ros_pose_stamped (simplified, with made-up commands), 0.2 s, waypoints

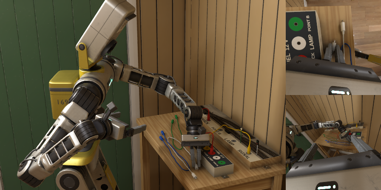R 223 -280 279, 55 82 -18, 81 -57 -14, 110. L 464 -113 15, 5 -47 -88, -100 -9 0, 11. Base. Camera 392 -1587 872, -9 93 -35, 100 8 -3
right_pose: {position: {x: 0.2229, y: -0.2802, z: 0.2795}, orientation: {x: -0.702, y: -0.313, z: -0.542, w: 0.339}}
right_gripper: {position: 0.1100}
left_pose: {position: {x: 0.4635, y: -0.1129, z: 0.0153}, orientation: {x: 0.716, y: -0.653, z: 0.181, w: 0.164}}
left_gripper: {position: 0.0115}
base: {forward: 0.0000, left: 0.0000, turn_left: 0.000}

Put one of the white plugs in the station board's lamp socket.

right_pose: {position: {x: 0.2231, y: -0.2800, z: 0.2797}, orientation: {x: -0.702, y: -0.313, z: -0.542, w: 0.339}}
left_pose: {position: {x: 0.4722, y: -0.1039, z: 0.0816}, orientation: {x: 0.825, y: -0.510, z: 0.160, w: 0.186}}
left_gripper: {position: 0.0000}
base: {forward: -0.0002, left: 0.0000, turn_left: 0.000}
